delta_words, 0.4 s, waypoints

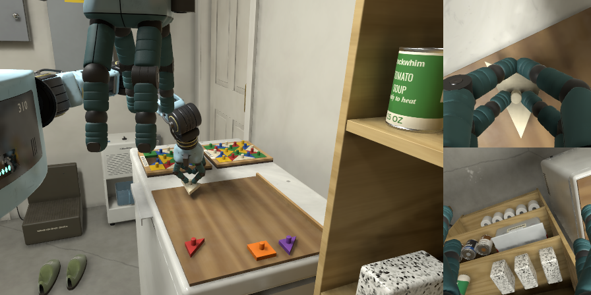R -76 75 306, 0 100 0, -3 0 100, 112, tips 19 -66 131, 19 66 131, -19 66 131, -19 -66 131. L -82 409 926, 3 90 42, 100 0 -8, 0, tips 19 6 131, 19 -7 131, -19 -13 131, -19 11 132. Base. Camera 473, 1 32 95, 100 -2 0

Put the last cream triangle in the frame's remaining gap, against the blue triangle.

R right 0 tipaway 0 L left 1 up 13 away 2 tipaway 0t500497499i500504498m500508497r500493497 B500500500
